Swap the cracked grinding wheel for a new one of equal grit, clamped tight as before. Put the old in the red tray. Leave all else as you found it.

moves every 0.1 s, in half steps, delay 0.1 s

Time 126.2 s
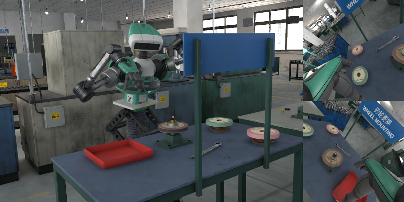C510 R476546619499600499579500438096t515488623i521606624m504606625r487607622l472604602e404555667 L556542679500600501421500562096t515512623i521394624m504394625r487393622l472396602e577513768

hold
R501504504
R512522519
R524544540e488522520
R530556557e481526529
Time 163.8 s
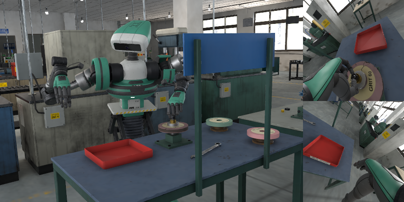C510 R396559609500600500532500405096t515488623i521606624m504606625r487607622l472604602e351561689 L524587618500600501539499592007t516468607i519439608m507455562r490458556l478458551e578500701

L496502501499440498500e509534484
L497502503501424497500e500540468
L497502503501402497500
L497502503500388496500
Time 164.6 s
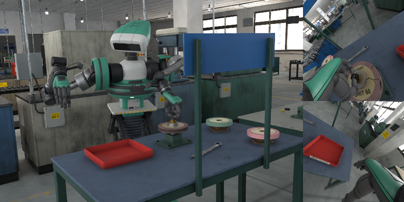C510 R396560609500600500532500405096t515488623i521606624m504606625r487607622l472604602e350561689 L524586619500600500420500561006t517468606i519438608m507455562r490458556l478458551e566505684

L495504504503384497500t502495497i500508496r500499500e424518446
L494504502501384497500
L494504502501386497500
L496504501502406499500e467532476
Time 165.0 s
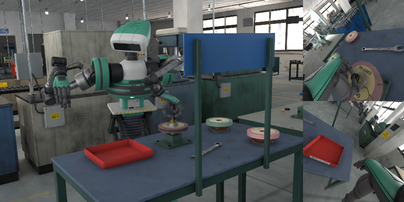C510 R396560608500600500532500405096t515488623i521606624m504606625r487607622l472604602e350561689 L523586619501600500402501480006t518468606i518438608m507455562r490457556l478458551e552509672

L496504501502434499500
Re500500500 L497504503502454499500e461480493
L497504503502474499500e463470497
hold
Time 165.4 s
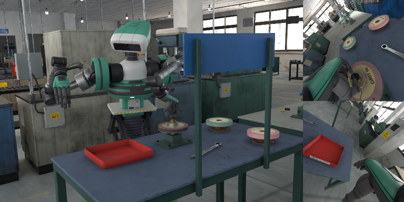C510 R396560608500600500532500405096t515488623i521606624m504606625r487607622l472604602e350561689 L522586619501600501427502432007t520468605i518438608m507455562r490457556l478458551e545512669

hold
L500500500500500500500
hold
hold
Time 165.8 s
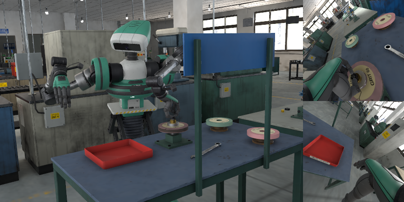C510 R396560608500600500532500405096t515488623i521606624m504606625r487607622l472604602e350561689 L522586619502600501430502428007t520468606i518438608m507455562r490457556l478458551e542510669

hold
Lt499496498i502509495
L500500500500502500500t499498499i501505498
L499502503500504500500t500499500i500501500
L499504503501516502500t500501500i500499500
L499504503501538502500t500502500i500498500
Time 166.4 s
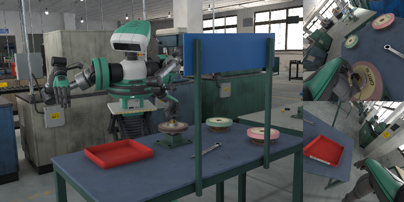C510 R396560608500600500532500405096t515488623i521606624m504606625r487607622l472604602e350561689 L522586619502600500429502429007t520468606i518438608m507455562r490457556l478458551e543510669

L501502502500564500500t500503501i500497500
L503498501500592500500t500503501
L503498501500610500500t499505501i499495500m500501504r500501502l500501501e555478532
L502498499500614500500t498504499i499495499m500502507r500500504l501502505e574496536
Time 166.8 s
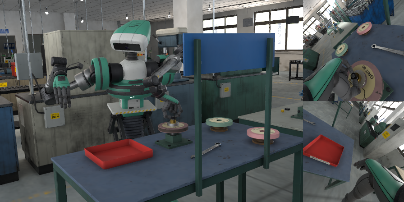C510 R396560608500600500532500405096t515488623i521606624m504606625r487607622l472604602e350561689 L523587619501600501405501467011t520471607i518435608m507455562r490457556l478458551e546505672

L502498499500614500500t498502499i499497499m500501509r500501504l500501504
L501498497498614501500r500503504l500501503e573482556
L502498499498614501500i500501500m500500504r500502504l501502503
L500498500501616502500m499500503r500501505l501501503e577494571
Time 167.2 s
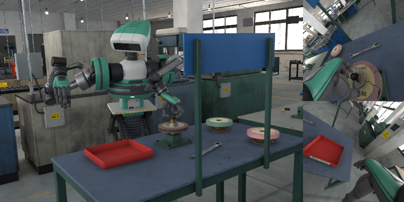C510 R396560608500600500532500405096t515488623i521606624m504606625r487607622l472604602e350561689 L523587619501600501413501550016t518475606i517431607m507457571r490459561l478460555e561503681

L501498497501616502500
L501498497498614501500l501500502e568516572
L503500497498606501500l500500502
L503498497499588503500
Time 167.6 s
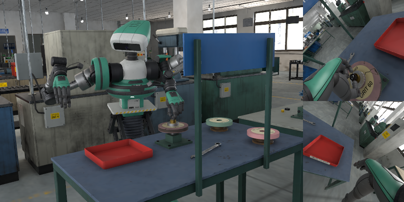C510 R396560609500600500532500405096t515488623i521606624m504606625r487607622l472604602e350561689 L523587619502600501481499598016t518475606i517431607m506457574r490460566l479461558e577504696

L502498495499574503500e523516526
L502500495499568503500
L502498495498568501500e524554508
Re500502500 L503500497500568500500e529582502
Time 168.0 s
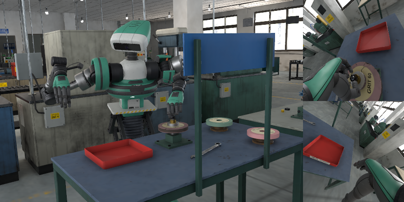C510 R396560608500600500532500405096t515488623i521606624m504606625r487607622l472604602e350561689 L523587618501600501540499592016t518475606i517431607m506457574r490460566l478461560e583508702

L504502499500568500500e519588493
L504500499500578500500e505592479
L502500499499594498500
L498502501500606500500
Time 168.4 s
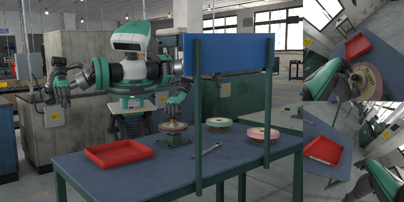C510 R396559608500600500532500405096t515488623i521606624m504606625r487607622l472604602e350561689 L523586618501600501581498559016t518475606i517431607m506457574r490460566l478461560e587526701

L495500498500612500500
L496502500500616500500
L496500501500616500500
L496500501500616500500e414492420
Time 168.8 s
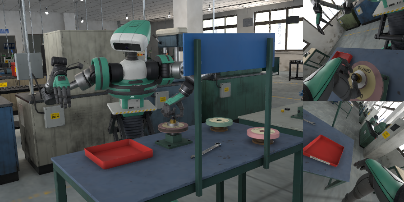C510 R396560608500600500532500405096t515488623i521606624m504606625r487607622l472604602e351561689 L522587618500600501598500481016t518475606i517431607m506457574r490460566l478461560e577535686

L496502501499616498500
L499500503499616498500e410484438
L499500503501618497500
L501496502499606496500e434460467
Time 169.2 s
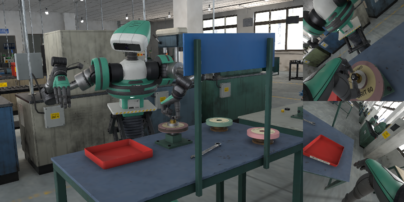C510 R396560608500600500532500405096t515488623i521606624m504606625r487607622l472604602e350561689 L522587618499600501550502414016t518475606i517431607m506457574r490460566l478461560e559534672

L501500502499582496500e457452482
L503498501499554496500
hold
L502498499499506498500
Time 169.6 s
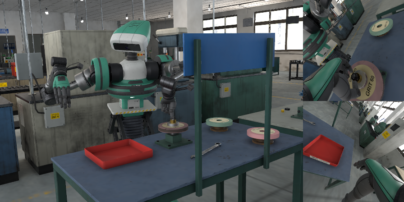C510 R396560609500600500532500405096t515488623i521606624m504606625r487607622l472604602e350561689 L522587619500600502491502400016t518475606i517431607m506457574r490460566l478461560e550527667

hold
hold
L501498502500498500500t500495500i501505500e497490499
L501498502500496500500e501492502
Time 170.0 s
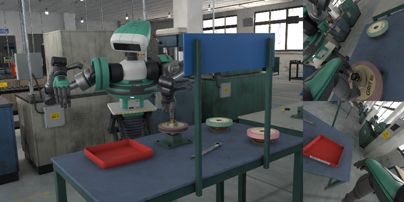C510 R396560608500600500532500405096t515488623i521606624m504606625r487607622l472604602e351561689 L522587619501600502488502401016t518475606i517431607m506457574r490460566l478461560e549527667

Li501505500
L501502502500496500500i500505500
L500500500500494500500t499503500i500505500
L500500500500488500500t500502500i499500500
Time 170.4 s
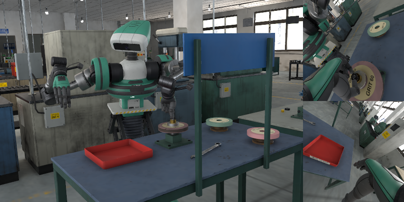C510 R396560608500600500532500405096t515488623i521606624m504606625r487607622l472604602e350561689 L522586619501600501491501400009t518471606i518437608m506457574r490460566l478461560e549526667

L500500500500470500500t500498499i500502498m500500499r500500499l501500499
L501500497500448500500t501495499i501505497m501500497r500500497l501500497
L501500497500420500500t500493498i501507497e539506517
L501500497500398500500t501494498m500500497r500500497l501499497
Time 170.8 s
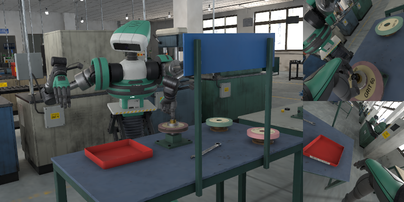C510 R396560608500600500532500405096t515488623i521606624m504606625r487607622l472604602e350561689 L522586619501600501513501401008t517470605i518439607m506457573r490460565l479461559e552527668

L504498499500388500500m500500497r500500497l501499497e577498545
L504498499500386500500t501493497i501507497m500500497
L502498499500386500500t501494497m500500497r500500497l500500498e587488570
L503498501498386501500i501508497m500500497l500500498
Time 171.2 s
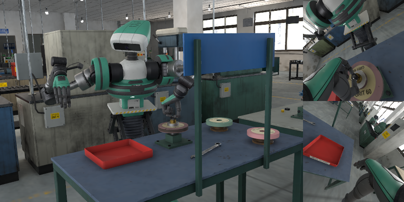C510 R396560608500600500532500405096t515488623i521606624m504606625r487607622l472604602e351561689 L522586618501600501579500439006t517469606i518439607m507457569r490460561l479460555e566527677

L503498501498388501500m500500497r500499497l500500498e575478585
L501498502498390501500
L501498504498394501500m500499498r500499498l500499499e542458572
L500498504498402501500
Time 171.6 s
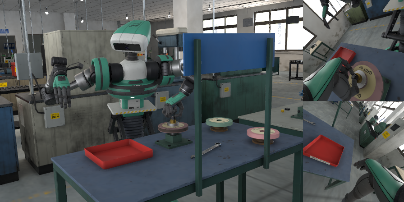C510 R396560608500600500532500405096t515488623i521606624m504606625r487607622l472604602e351561689 L523587617502600501598498518006t517469606i518439608m507457565r490459558l479460553e582523693

L497498503499414503500e499424537
L495498504499428503500m500499498r500499499l500499499
L493500503500438500500
L491500504500442500500
